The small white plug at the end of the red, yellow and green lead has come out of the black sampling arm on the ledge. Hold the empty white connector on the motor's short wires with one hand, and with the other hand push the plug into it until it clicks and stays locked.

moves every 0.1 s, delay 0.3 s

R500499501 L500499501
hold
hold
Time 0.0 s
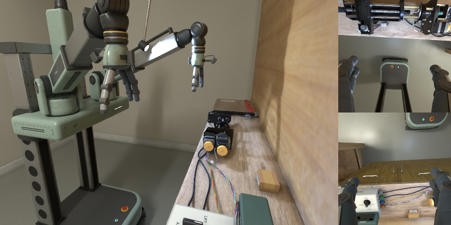C515 R466527377500600500531500595126t500425646i512574647m488574647e450477393 L533530471500600500469500405126t500575645i512426647m488426647e512478483

hold
R500499500
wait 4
R501500501t500501500i500499500m500499500
R510506504500497498500t500512500i500488500m500488500
R522513507500494495500
R534520511499491493500t500511499i500489499m500489499
R543525513499490491500t500507499i500490499m500490499
R548529515499488490500t500506500i500489500m500489500
R549530515499488489500t500506500i500488500m500488500
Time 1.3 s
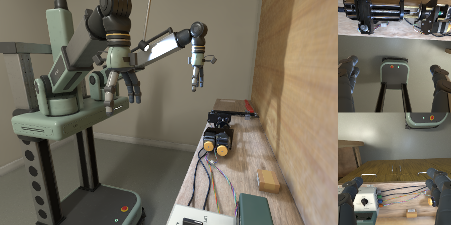C515 R470530378502600500528499596113t500434646i512564647m488564647e452478393 L532530471500600500469500405126t500575645i512426647m488426647e512478483

R549530515500487489500t500506500i500488498m500488498
R549530515500488489500t500507500i500488494m500488494
R549530514499488489500t500508500i500487488m500487488
R550530515499487489500t500509499i500487486m500487486
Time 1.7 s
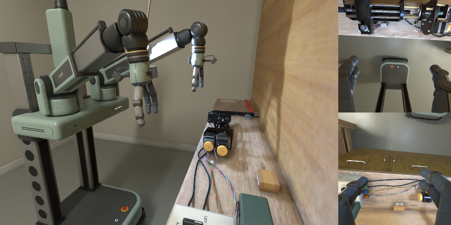C515 R486539382513599500515498599092t500443646i512552647m488552647e460487397 L533530471500600500469500405126t500575645i512426647m488426647e512478483

R549530515499487489500t500509496i500489490m500489490
R549529515499488489500t500509492i500497495m500497495
R548530514499488489500t500510489i500497499m500497499
R546530513500489490500t500512487
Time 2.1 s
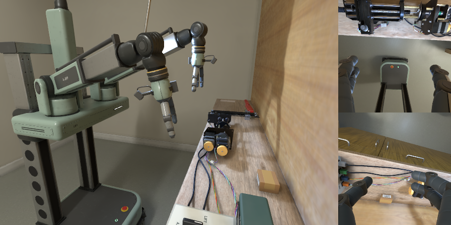C515 R504551387525597503499497600066t500452645i512534636m488534636e468497400 L533530471500600500469500405126t500575645i512426647m488426647e512478483

R537532510500492493500t500510493i500498499m500498499
R528532508500495495500t500504502i500494498m500494498
R521532505t500496503i500500499m500500499
R516531504t500499497i500501500m500501500
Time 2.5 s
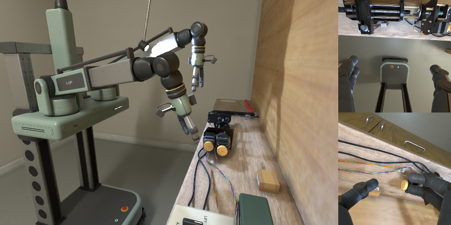C515 R521561392536593507484499599047t500465634i512529631m488529631e478508402 L533530471500600500469500405126t500575645i512426647m488426647e512478483

R511525503t500501495
R507517502t500503497i500501501m500501501
Ri500497499m500497499
R501502501t500502500i500500501m500500501
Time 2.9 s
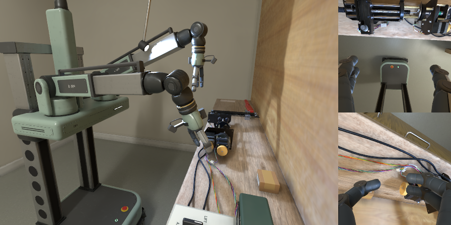C515 R530573395540591509479500598043t500467633i512527630m488527630e484519402 L533530471500600500469500405126t500575645i512426647m488426647e512478483

Ri500501500m500501500
hold
R500499500i500501500m500501500
hold
